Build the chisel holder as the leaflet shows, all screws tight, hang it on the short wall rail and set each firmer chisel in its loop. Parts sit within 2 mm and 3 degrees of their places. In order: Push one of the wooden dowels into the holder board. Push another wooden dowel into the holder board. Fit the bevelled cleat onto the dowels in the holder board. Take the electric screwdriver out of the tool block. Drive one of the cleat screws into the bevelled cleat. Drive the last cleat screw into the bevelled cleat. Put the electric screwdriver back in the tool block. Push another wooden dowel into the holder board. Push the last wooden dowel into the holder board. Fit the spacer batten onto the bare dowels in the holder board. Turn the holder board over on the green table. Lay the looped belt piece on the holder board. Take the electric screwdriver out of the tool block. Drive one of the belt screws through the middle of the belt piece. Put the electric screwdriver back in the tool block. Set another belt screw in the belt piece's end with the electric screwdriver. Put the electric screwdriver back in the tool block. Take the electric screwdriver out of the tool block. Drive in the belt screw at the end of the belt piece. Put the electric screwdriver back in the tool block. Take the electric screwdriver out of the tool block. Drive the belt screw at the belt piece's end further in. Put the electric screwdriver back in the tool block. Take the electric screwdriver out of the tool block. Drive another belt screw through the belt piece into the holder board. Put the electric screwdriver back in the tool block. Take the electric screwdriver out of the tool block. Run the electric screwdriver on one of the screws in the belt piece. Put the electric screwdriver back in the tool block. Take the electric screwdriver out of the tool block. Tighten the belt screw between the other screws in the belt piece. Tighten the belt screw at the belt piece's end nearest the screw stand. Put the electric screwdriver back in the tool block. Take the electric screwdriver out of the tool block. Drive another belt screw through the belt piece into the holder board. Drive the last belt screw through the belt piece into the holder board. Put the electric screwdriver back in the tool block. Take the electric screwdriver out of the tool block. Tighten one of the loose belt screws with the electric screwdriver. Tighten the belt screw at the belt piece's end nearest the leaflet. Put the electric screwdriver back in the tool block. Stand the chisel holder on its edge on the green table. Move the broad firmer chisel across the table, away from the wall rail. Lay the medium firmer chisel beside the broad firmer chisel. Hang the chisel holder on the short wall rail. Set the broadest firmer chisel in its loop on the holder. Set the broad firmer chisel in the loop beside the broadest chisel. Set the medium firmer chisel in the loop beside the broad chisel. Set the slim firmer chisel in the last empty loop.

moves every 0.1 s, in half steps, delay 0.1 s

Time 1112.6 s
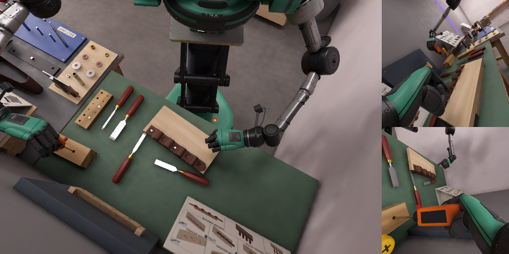C570 R405666291516583446599484505001t504540619i524561624m504552621r488554621l472558609e403618389 L530699308450587499587550501000t521456581i518452625m506456574r490460566l478461560e625662372

hold
Rt506521492m501496497
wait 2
R500504500
R501510502
R501514502
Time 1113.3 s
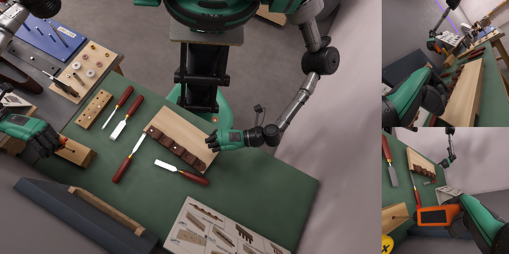C570 R405666291515583446599485505001t504540619i524561624m505552620r488554621l472558609e403618388 L530699308450587499587550501000t521456581i518452625m506456574r490460566l478461560e625662372

R500512502
R500508502
hold
hold
hold
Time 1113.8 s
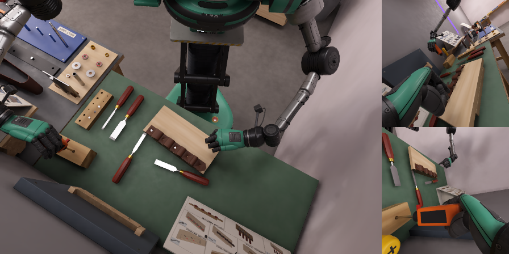C570 R405670291515583446599484504001t504540619i524561624m505552620r488554621l472558609e403619388 L530699308450587500587550501000t521456581i518452625m506456574r490460566l478461560e625662372

R500518502m500495497
R500540502
R500552502502500500500
R500546502
R499532504
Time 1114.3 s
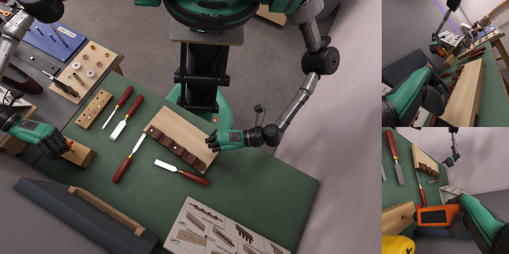C570 R405678291516583447599484504001t504540619i524561624m504552620r488554621l472558609e404621387 L530699308450587499587550501000t521456581i518452625m506456574r490460566l478461560e625662372

R499518504
R500508502
R500506502e502512500
hold
hold
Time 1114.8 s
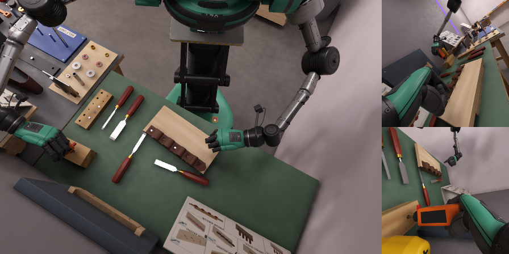C570 R405682291516583447599484504001t504540619i524561624m504552620r488554621l472558609e404624386 L530699308450587499587550501000t521456581i518452625m506456574r490460566l478461560e625662372

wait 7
R500498502t503511497i498491497m500497498
Rt499500500i500499500m500499500
Rt500499500i500501500m500501500r500501500l500501500
Rt500499500i500501500m500502500r500502500l500502500
Rt500499500i500500499m500503500r500503500l500503500
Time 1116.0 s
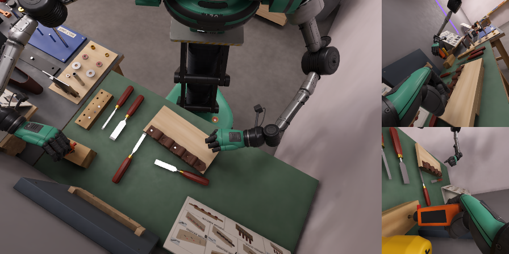C570 R405683292515583447599484504006t504537619i524564625m504552620r488554621l472559609e404625386 L530699308450587500587550501000t521456581i518452625m506456574r490460566l478461560e625662372

Rt500499500i500501500m500503500r500504500l500504500
Rt505489503i499509501m500513503r500510500l500512500
Rt509478504i500517501m500521504r500520501l498518500
Rt511471503i497522500m500519504r500523501l500519500
Rt506477502i498519500m500522502r500518501l500519499
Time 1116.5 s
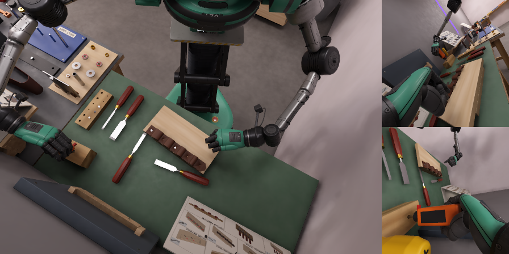C570 R405682292515583447599485504038t510521623i524577625m504570624r488571622l471575610e404625386 L530699308450587499587550501000t521456581i518452625m506456574r490460566l478461560e625662372

Rt502484501i498514500m500519501r500518500l501516498
Ri499506500m500514500l501510498
Rt500497500i499501500
Rt501499500i500499500
hold
hold
